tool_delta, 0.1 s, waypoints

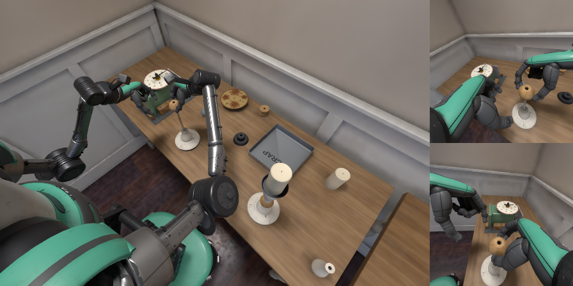R -195 542 524, -47 87 -15, -35 -3 94, 38, tips 16 18 124, 23 72 125, 7 71 126, -11 43 56, -22 42 51. L -274 519 508, 42 91 0, -2 0 -100, 40, tips 15 -9 124, 15 -84 126, 6 -44 74, -10 -40 66, -21 -39 59. Base. Camera 794, -7 84 53, 100 8 0

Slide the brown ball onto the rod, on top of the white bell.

R470498550500501500485t503529492i498484496m500489497r501499500l500500500 L500500500500500500499t500500500i500500500m500500500r500501499l499500499 B500501500
